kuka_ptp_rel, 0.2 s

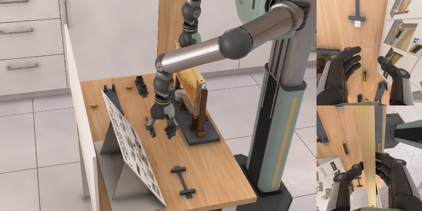R joints 108 9 -105 119 -70 11 19, 372 13 287, -3 0 -100, -100 0 3, 17, tips 0 -18 145, 23 17 147, 0 17 146, -23 17 147. L joints 94 36 -125 89 -57 4 -37, 554 253 130, 0 -1 -100, 100 0 0, 40, tips 0 30 145, 23 -28 146, 0 -28 146, -23 -28 146. Torso joints 852. Base. Camera 961 1574 1266, -23 -78 -59, -96 26 3

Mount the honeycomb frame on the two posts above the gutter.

R: PTP_REL {A1 -0.28, A2 -0.20, A3 0.68, A4 2.03, A5 -0.23, A6 -0.64, A7 2.24}
R: GRIP(2.3)
L: PTP_REL {A1 0.06, A2 -0.03, A3 0.02, A4 -0.04, A5 -0.07, A6 0.08, A7 -0.01}
L: GRIP(40.1)
